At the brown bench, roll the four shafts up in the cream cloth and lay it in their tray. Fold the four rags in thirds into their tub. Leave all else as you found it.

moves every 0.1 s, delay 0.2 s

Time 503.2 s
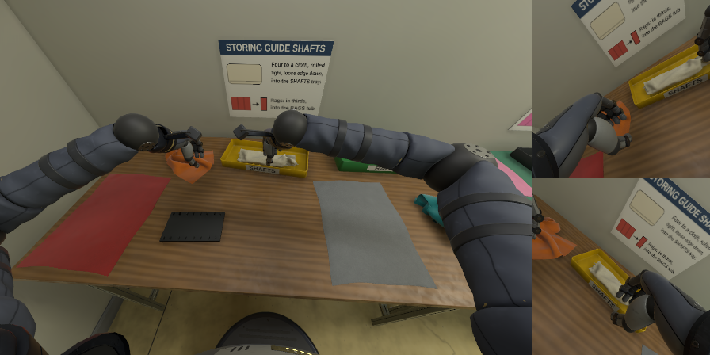C546 R498592360490599513489486598027t515526625i521568626m504567626r487568622l473570609e585556310 L442592356509599514499514401024t515472624i521433625m504433625r488432622l472430609e373566279 E503546

Lt500501500
L501501502t500501500
hold
hold
L499499499
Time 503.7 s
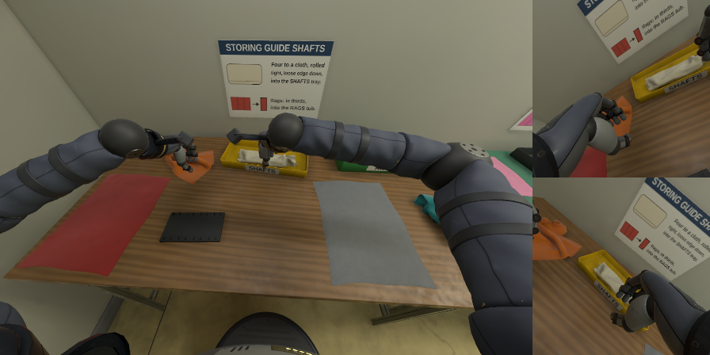C546 R497592358490599512488487598027t515526625i521568626m504567626r487568622l473570609e584556309 L441592353509599514500514401026t515473624i521433625m504433625r488432622l472430609e372566277 E503546

R500499500
hold
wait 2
B500500499
B500500494
B500500487
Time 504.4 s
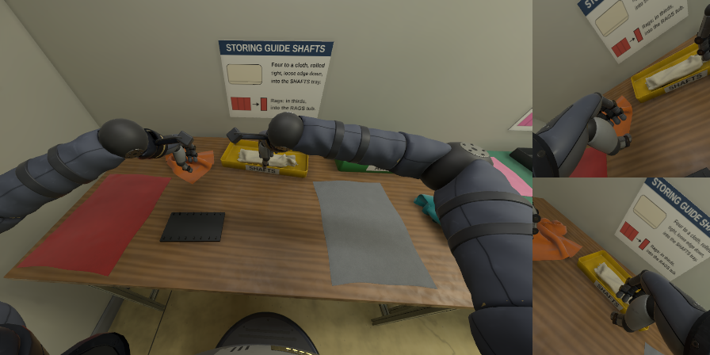C546 R497591359490599512488486598027t515526625i521568626m504567626r487568622l473570609e584556310 L441592353509599514500514401026t515474624i521433625m504433625r488432622l472430609e372566277 E503546

B500500480
B500500473
B500500466
R501500500 L501500500 B500500460
B500500455
